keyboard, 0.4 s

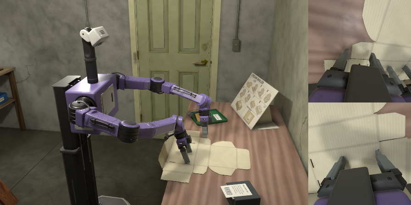R 163 898 1399, 31 95 -7, -22 0 -98, 94. L 289 875 1595, 4 98 -22, -23 -20 -95, 65. Base. Camera 1736, -1 38 93, 100 3 0

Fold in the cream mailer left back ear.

L> a2 f22 s8 i6 l2
